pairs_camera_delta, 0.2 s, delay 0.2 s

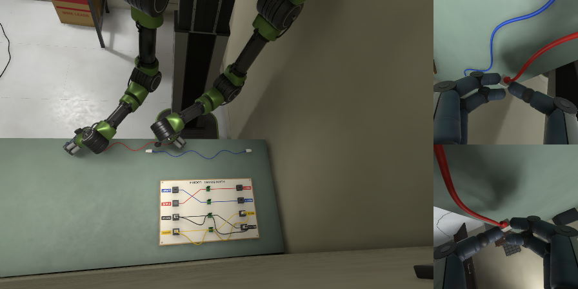R -654 1 1125, -86 29 43, -9 73 -67, 6, tips 0 -13 129, 12 14 131, -12 6 129. L -173 -11 1226, 37 39 84, -61 -58 54, 5, tips 0 12 129, 12 -15 131, -12 -6 129. Base. Camera 1162, 18 -41 -89

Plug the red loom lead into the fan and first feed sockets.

R: position x=+4 y=-5 z=-9 rotation rx=+0.0 ry=-0.1 rz=+0.0 grip=-6 thumb thumb_x=+0 thumb_y=+2 thumb_z=+0 index index_x=+0 index_y=-5 index_z=-3 middle middle_x=+0 middle_y=+0 middle_z=+0 | L: position x=+1 y=-4 z=-10 rotation rx=-4.4 ry=-5.7 rz=-1.2 grip=-3 thumb thumb_x=+0 thumb_y=-1 thumb_z=+0 index index_x=+0 index_y=+4 index_z=-2 middle middle_x=+0 middle_y=+0 middle_z=+0 | base forward=+0 left=+0 turn_left=+0.0
